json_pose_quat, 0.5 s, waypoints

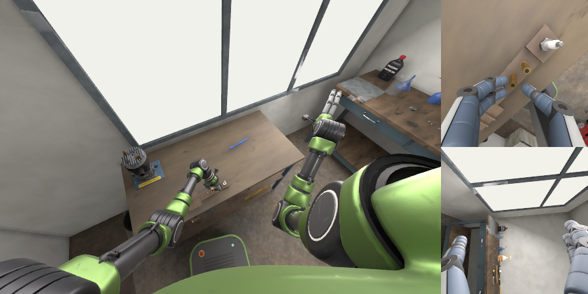R 547 -615 535, 77 -64 0, 0 0 100, 126, tips 0 -87 139, 12 86 140, -12 85 140. L 458 -46 70, 0 0 -100, -63 -78 0, 22, tips 0 20 145, 12 -19 147, -12 -19 146. Base. Camera 104 -18 1029, 56 -12 -82, -22 -98 0
{"right": {"position": [0.547, -0.615, 0.535], "rotation": [0.641, 0.640, 0.299, 0.299], "gripper": 0.126, "thumb": [0.000, -0.087, 0.139], "index": [0.012, 0.086, 0.140], "middle": [-0.012, 0.085, 0.140]}, "left": {"position": [0.458, -0.046, 0.070], "rotation": [0.000, 0.943, -0.333, -0.002], "gripper": 0.022, "thumb": [0.000, 0.020, 0.145], "index": [0.012, -0.019, 0.147], "middle": [-0.012, -0.019, 0.146]}, "base": [0.000, 0.000, 0.000]}

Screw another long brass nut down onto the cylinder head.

{"right": {"position": [0.547, -0.614, 0.535], "index": [0.012, 0.087, 0.139], "middle": [-0.012, 0.086, 0.139]}, "left": {"position": [0.458, -0.045, 0.053], "rotation": [0.001, 0.943, -0.333, -0.002], "thumb": [0.000, 0.021, 0.145], "index": [0.012, -0.020, 0.146]}}
